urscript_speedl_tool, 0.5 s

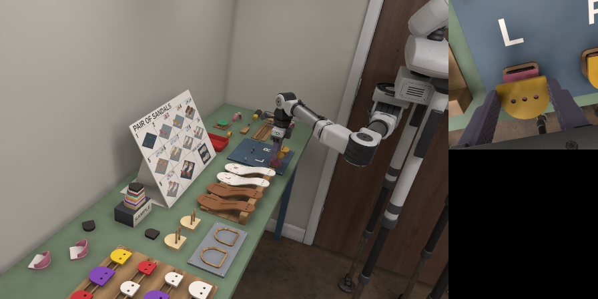R 292 694 1322, 1 100 0, 38 0 92, 54. Base. Camera 761, 5 47 88, 99 -11 0

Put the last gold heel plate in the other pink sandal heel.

speedl(in_tool([0.001, -0.002, 0.026, 0.01, 0.01, 0.00]), a=5)
rq_move(138)
set_base([0.000, 0.000, 0.000])
